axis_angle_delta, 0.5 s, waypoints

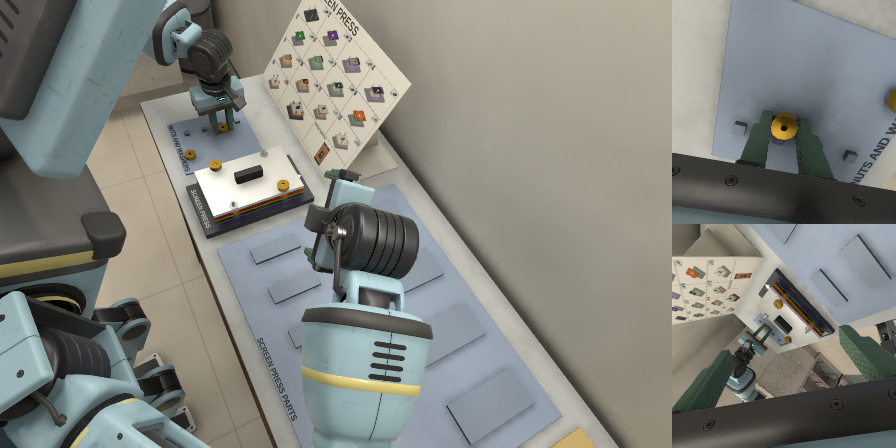R 459 -225 1100, 20 66 -73, -60 -50 -62, 110. L 505 241 861, 1 0 -100, -100 9 -1, 25. Base. Camera 219 -501 1631, 39 39 -83, 81 -58 10

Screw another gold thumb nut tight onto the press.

right position: 0.0 0.0 0.0
left position: 0.1 -1.4 3.4; rotation: 0.00 -0.01 1.00 9.2; gripper: 2.0
base: 0.0 0.0 0.0
